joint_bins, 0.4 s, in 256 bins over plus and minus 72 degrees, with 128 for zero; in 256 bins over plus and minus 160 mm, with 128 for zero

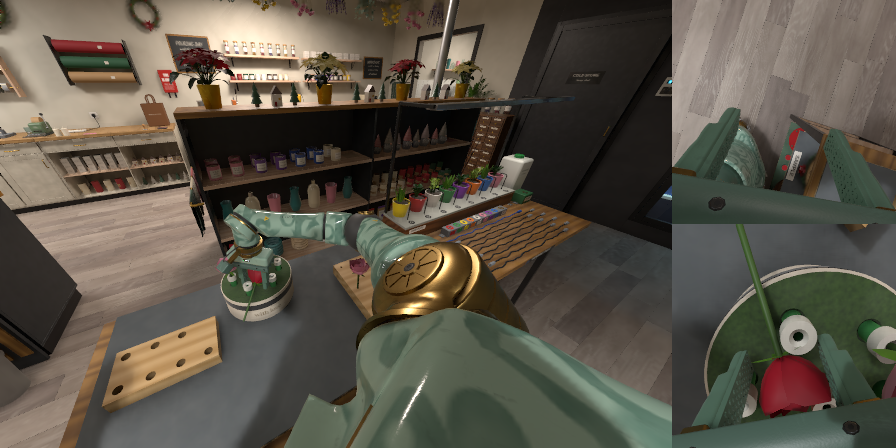R joints 52 58 -49 88 -145 106 63, 488 -406 118, 7 3 -100, 96 26 7, 55. L joints -21 147 35 132 -94 80 105, 364 256 332, 18 30 -94, 85 -52 0, 71. Torso joints 408. Base. Head -66 32. Camera 81 -82 617, 35 -77 -54, -91 -41 0

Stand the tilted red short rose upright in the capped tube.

134 131 127 131 129 135 126 126 128 128 128 128 128 128 128 164 128 128 128 128 128 128
